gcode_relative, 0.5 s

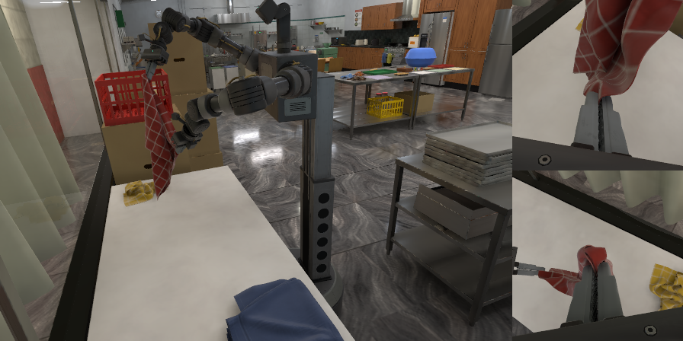R 649 -10 1451, 41 45 -80, 75 -66 1, 3. L 556 185 1174, 41 -59 -70, -83 -56 -2, 2. Base. Camera 475 1471 1604, -16 -90 -40, -98 20 -5

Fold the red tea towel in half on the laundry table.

T1 G91 G1 X-5.8 Y-10.3 Z-47.6 A-2.4 B2.8 C15.9 S5.5
T2 G91 G1 X5.2 Y57.8 Z27.5 A5.5 B4.6 C-9.5 S5.4
